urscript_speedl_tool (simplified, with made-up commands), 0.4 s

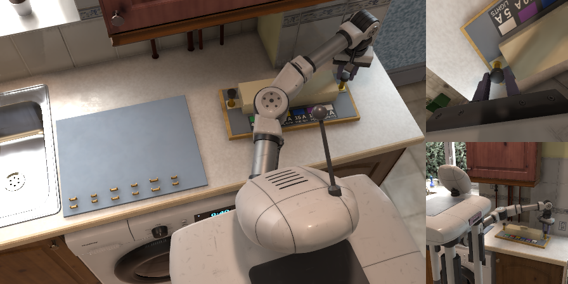R 411 1159 932, 1 100 0, -99 1 14, 28. Base. Camera 1252, -1 86 51, 100 1 0

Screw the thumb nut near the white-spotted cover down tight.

speedl(in_tool([-0.002, 0.000, 0.000, -0.01, -0.03, -2.09]), a=5)
rq_move(154)
set_base([0.000, 0.000, 0.000])
